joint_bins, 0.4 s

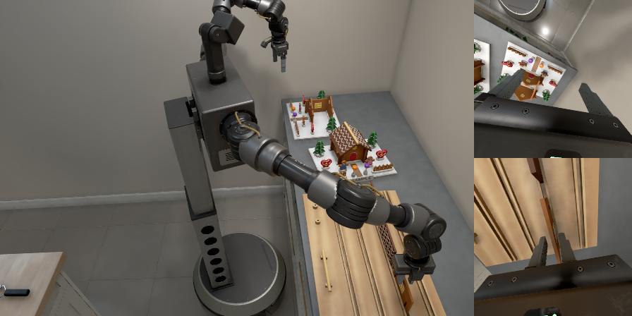R joints 93 65 -126 64 -60 15 -160, 462 -660 97, 0 0 -100, 96 -29 0, 24. L joints -31 130 24 114 -63 25 139, 440 454 333, 0 0 -100, 0 100 0, 110. Torso joints 907. Base. Camera -104 -1085 1189, 12 73 -67, 96 -25 -10

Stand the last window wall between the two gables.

122 126 128 125 134 129 129 56 128 128 128 128 128 128 128 255 128 128 128 128
